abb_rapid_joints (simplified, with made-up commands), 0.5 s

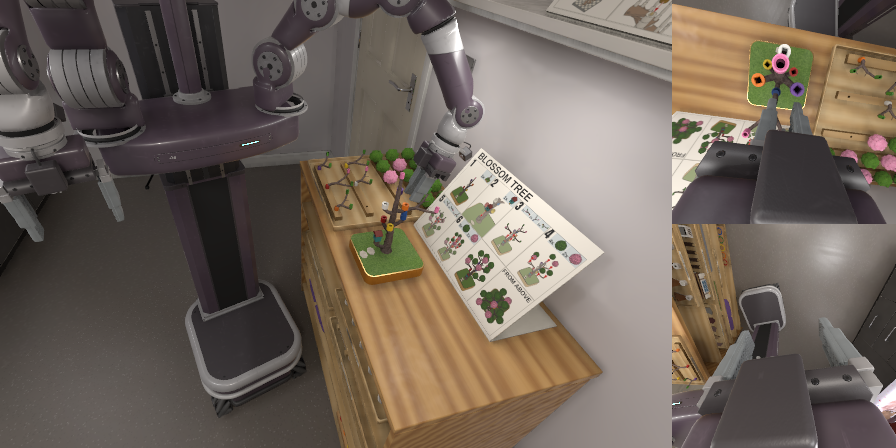R joints 15 1 16 126 0 36 -15, 325 -257 345, 0 0 -100, 0 -100 0, 94. L joints 43 38 26 82 14 51 -160, 359 412 213, -9 -34 -94, -96 29 -1, 22. Torso joints 845. Base. Camera 857 -140 701, -64 42 -65, 50 86 6
T_ROB_R: MoveAbsJ [14.6,1.2,16.4,126.5,0.0,36.0,-14.6], v10, fine, tool0;
T_ROB_R: g_MoveTo 94.0;
T_ROB_L: MoveAbsJ [43.3,38.1,26.2,82.4,13.7,51.5,-160.4], v10, fine, tool0;
T_ROB_L: g_MoveTo 22.0;
Set_torso [845.2];
Set_base [0.0,0.0,0.0];

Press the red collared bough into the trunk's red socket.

T_ROB_R: MoveAbsJ [14.6,1.4,16.4,126.4,0.0,36.0,-14.6], v10, fine, tool0;
T_ROB_L: MoveAbsJ [54.5,28.5,30.8,94.6,9.9,46.7,-151.9], v200, fine, tool0;
